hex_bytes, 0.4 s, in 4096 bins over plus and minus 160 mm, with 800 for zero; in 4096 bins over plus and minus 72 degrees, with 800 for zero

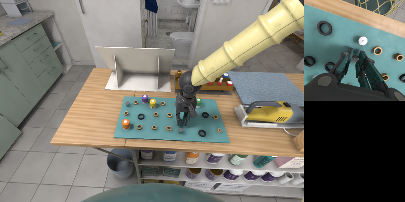R 145 577 435, 0 100 0, -100 0 5, 19. Base. Camera 622, 0 72 70, 100 0 0

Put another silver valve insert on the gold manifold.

7F37F8681800800800FF8800800800
